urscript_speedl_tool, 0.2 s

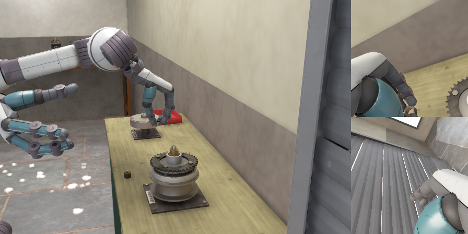R -210 183 630, 99 -11 6, 10 41 -91, 119, tips 21 -14 152, 30 130 154, 6 130 155. L -55 328 1043, -1 100 0, -84 -1 -55, 14, tips 22 -40 153, 30 -73 154, 6 -75 155. Base. Camera 541, 0 30 96, 100 1 0

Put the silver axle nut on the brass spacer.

speedl(in_tool([0.000, 0.000, 0.000, 0.00, 0.00, 0.00]), a=5) # right
rq_move(0) # right
set_thumb([0.000, 0.000, 0.000]) # right
set_index([0.000, 0.000, 0.000]) # right
set_middle([0.000, 0.000, 0.000]) # right
speedl(in_tool([0.235, 0.040, -0.032, -0.03, 0.02, -0.42]), a=5) # left
rq_move(255) # left
set_thumb([0.000, 0.000, 0.000]) # left
set_index([0.000, 0.000, 0.000]) # left
set_middle([0.000, 0.000, 0.000]) # left
set_base([0.000, 0.000, 0.00])
